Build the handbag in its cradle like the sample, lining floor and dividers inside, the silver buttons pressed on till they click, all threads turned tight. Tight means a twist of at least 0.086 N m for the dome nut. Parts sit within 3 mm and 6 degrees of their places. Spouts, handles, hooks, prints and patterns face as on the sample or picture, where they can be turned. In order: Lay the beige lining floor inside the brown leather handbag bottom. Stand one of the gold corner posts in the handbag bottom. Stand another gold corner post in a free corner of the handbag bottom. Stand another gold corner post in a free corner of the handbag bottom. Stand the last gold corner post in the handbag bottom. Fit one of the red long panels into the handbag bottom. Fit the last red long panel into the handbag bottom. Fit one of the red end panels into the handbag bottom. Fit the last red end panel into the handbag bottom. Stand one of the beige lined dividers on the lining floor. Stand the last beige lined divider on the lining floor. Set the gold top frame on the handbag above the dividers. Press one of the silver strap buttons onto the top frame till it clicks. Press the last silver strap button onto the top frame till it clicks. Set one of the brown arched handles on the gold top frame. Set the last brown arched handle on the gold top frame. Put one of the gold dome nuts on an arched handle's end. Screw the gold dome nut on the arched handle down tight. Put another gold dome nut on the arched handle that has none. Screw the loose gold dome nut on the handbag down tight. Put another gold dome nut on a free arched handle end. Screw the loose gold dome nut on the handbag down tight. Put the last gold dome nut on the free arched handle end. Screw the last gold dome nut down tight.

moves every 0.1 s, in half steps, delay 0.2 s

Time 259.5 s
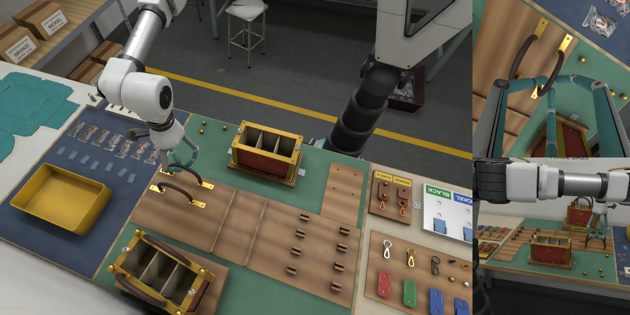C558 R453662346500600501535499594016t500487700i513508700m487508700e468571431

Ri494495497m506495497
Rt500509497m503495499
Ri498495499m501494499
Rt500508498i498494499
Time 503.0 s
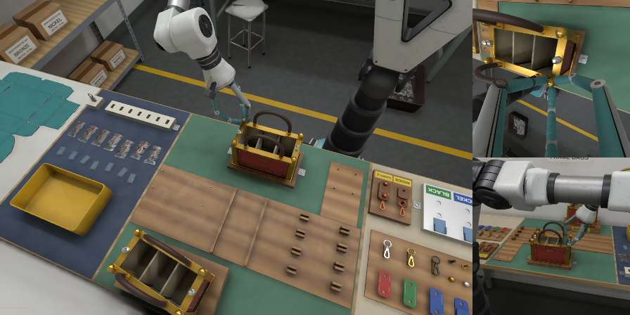C558 R499650378538591486446535577012t500486699i511505698m490507698e479563475

R503498500559638480500
R503498500557638479500
R503498500557640479500t500503499i496499499m505495498
R503500500558640478500t500502499i497499499m504495498
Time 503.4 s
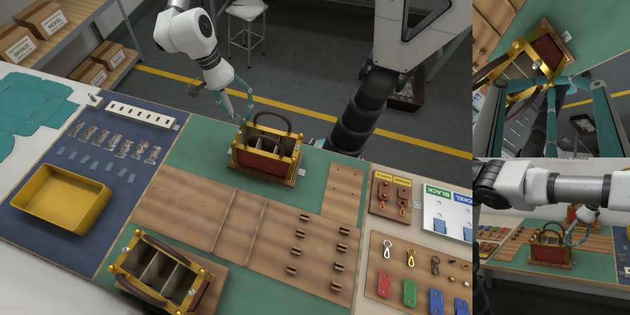C558 R499650378538591486519507598013t500486699i510506699m489506699e479562474

R503500500558640478500e499506501
R503498500558640478500
R503498500560640479500i496499498m505494497
R503498500560638479500
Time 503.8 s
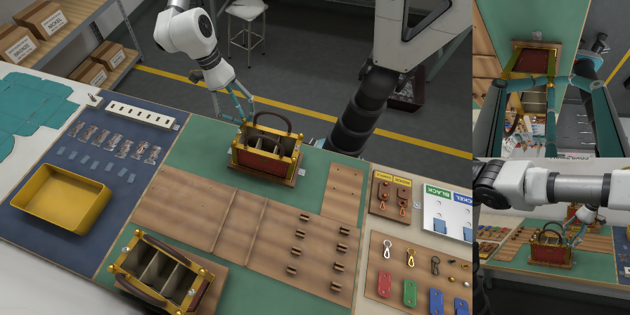C558 R499650378539591486580475554012t500487698i510506699m489507699e479563475

R503498500560638479500i495499498
R501498501557638479500t500503499i494499498m505494497
R501498501557640479500i492498498m506493497
R501500501557640479500t500504499i493497497m506492497
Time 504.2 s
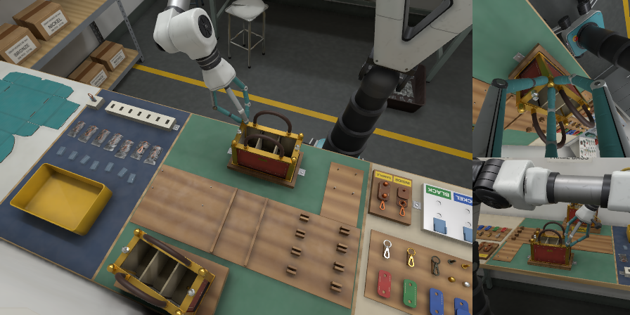C558 R500650378539591486590460485012t500487698i510506698m489507698e478563474

R501500501560640479500
R501500501557632479500
R501500501542596484500i492497498
R503500503524556492500t500503499
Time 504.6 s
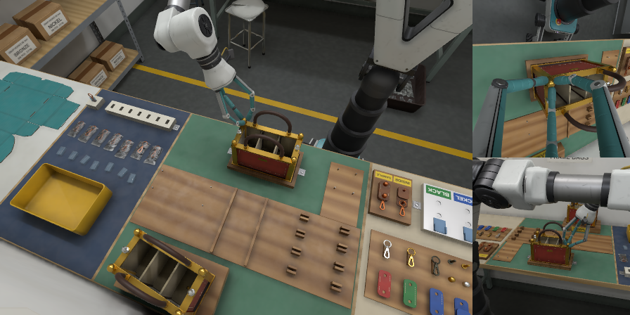C558 R499650378538591485546467418012t500487698i510506698m490507697e479562475

Ri490498497
Rm505493498
hold
hold
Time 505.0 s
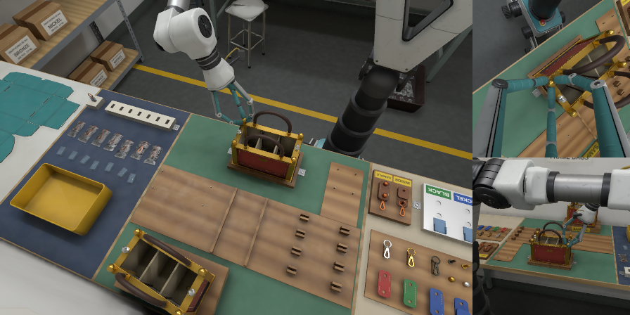C558 R499650378538591486505482402012t500488698i511506699m490506697e479562475

R501498501489476503500t500501500i495499499m503496499
R501498501479450508500t500499500i500499500m501500500
R501498501467416513500i501500500m499500500
R504498501457394517500t500498500i501500500m498501500
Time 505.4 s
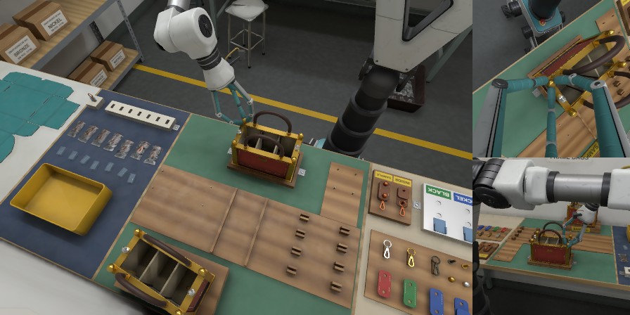C558 R499650378538591485510480402012t500487698i511507699m490506698e479562475

R504498501450378519500t500499500
R504498501444370519500
R503498500443366521500
R503498500443364521500
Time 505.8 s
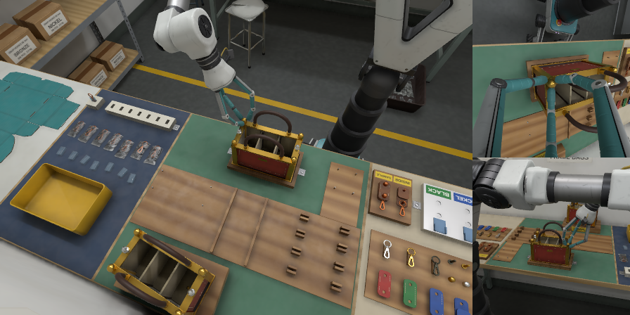C558 R499650378538591486561464430016t500486698i513507699m487507698e479562475

R504498498443364521500
R503498500443362521500
R503498500443362521500
R503496500442362522500
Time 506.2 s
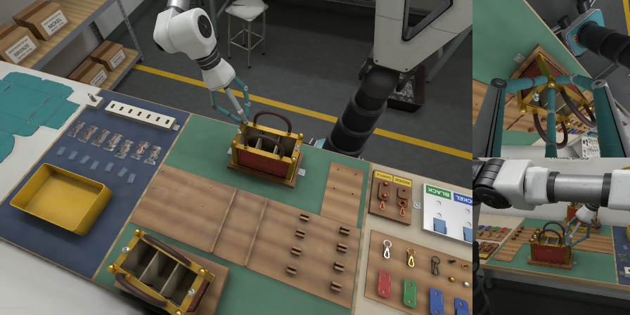C558 R499650378539591486592461503017t500486698i513507699m487507698e479562475

R504496501442364522500
R504496501442364522500
R504498501443364521500t500499500i502501500
R503498500444364522500t500498501m499501501
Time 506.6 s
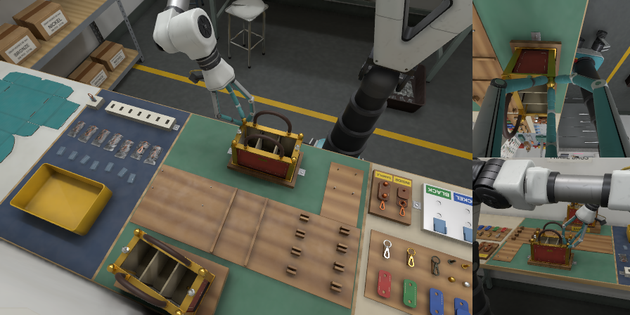C558 R499650378538591486564484575016t500486698i513507699m487507698e478562474

R504498498449364526500i502501500
R507496498456370533500i501501500
R515496498477384549500t500499500i501501500m499500500
R520496496496404564500t500498500i501501500m498501500
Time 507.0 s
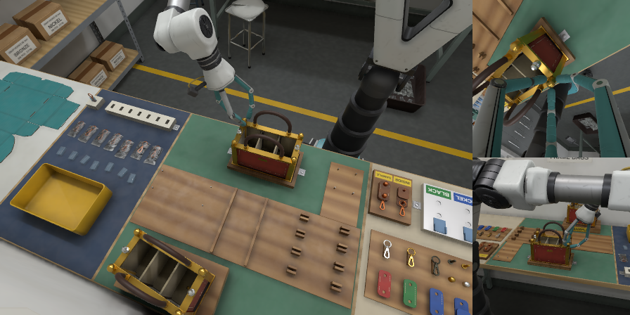C558 R499650378536593487487518597020t500484699i515508699m486508699e478563474

R521494492509428565500
R514494491511450556500e475554436
R507494493509472535500i501500500
hold
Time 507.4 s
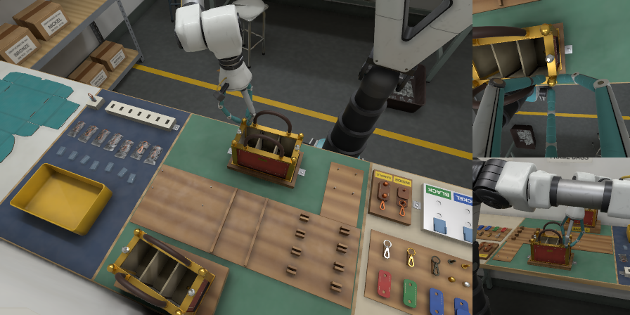C558 R500651378511599497442509581024t500482699i516509699m484509699e476569468

hold
hold
hold
hold
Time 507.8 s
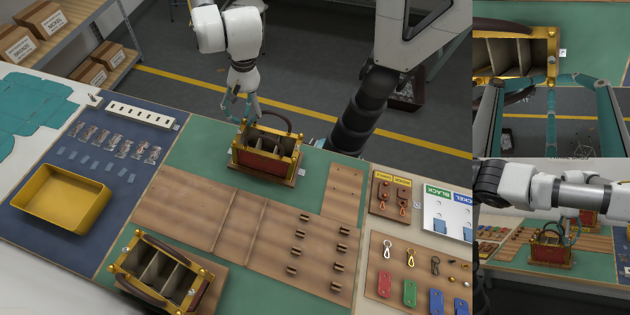C558 R500650378500600500435500576024t500482699i516509699m484509699e473573462

Rt500504500i496498500m503498500
R503498500500502500500
Rt500504500i496498500m503498500
R504498501500504500500t500504500i496498500m503498500
Rt500504500i496498500m503498500
Rt500499500i496498500m503498500
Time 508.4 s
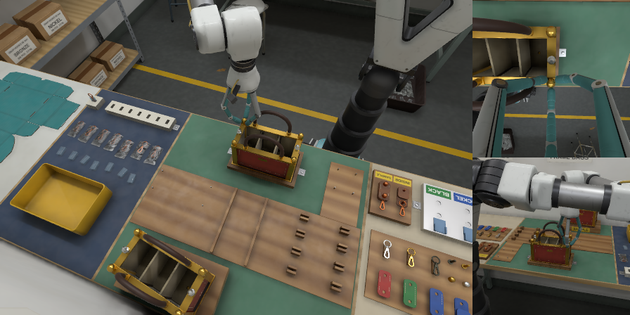C558 R500650378500600500436500576017t500486699i513507699m487507699e473574462

R503498500499502501500t500502499i497498499m502499499
R503498500500508500500t500508497i491495496m508495497
R503498500500532500500t500514495i485491493m514492494
R503496500500558500500t500514495i483490492m516491493
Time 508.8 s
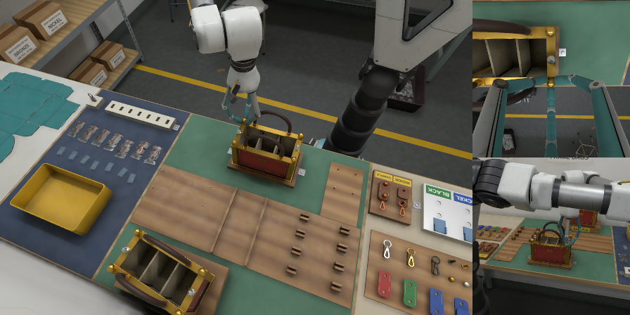C558 R500650378500600500437500578013t500487699i511506700m489506699e473573462

R503496500500578500500
R503496500501588501500i483491493
R501496501501590501500m514490494
R501496501501592501500i482493493m513489494
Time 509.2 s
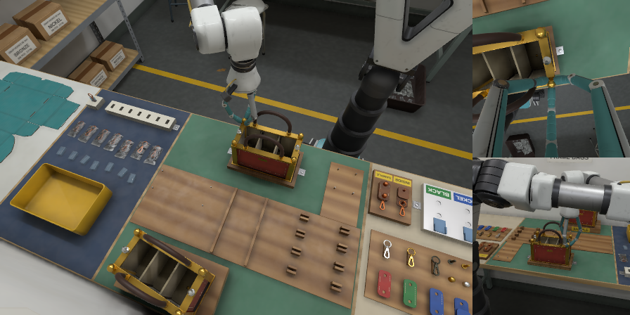C558 R500650378500600500463500593010t500488698i510504699m491507698e473574462

R503496503500592500500
R504496501499588501500i482495493m513487494
R504496501500564500500
Rt500510497i485499495m509487495
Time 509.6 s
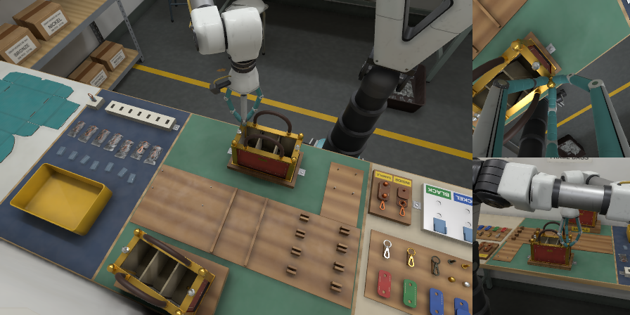C558 R500651378500600500512500599010t500488698i510503699m491508699e473574462

R503496500500514500500t500508498i487501496m507488496
Rt500509497i486500495m507487495
Rt500511497i484499495m509486495
Rt500512496i483498494m512485494
